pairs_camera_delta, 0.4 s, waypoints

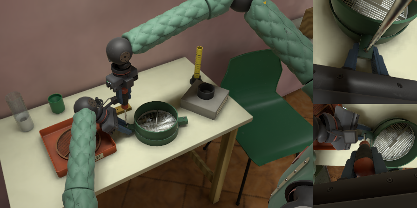R -121 -23 1109, 0 73 68, 72 -47 51, 28. L -120 103 1227, 70 42 57, 18 67 -72, 26. Camera 940, -1 -73 -68

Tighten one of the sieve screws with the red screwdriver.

R: position x=+0 y=+4 z=+4 rotation rx=+0.0 ry=+37.9 rz=+35.2 grip=-28 | L: position x=+0 y=-1 z=+0 rotation rx=+0.0 ry=-0.2 rz=+0.0 grip=-26
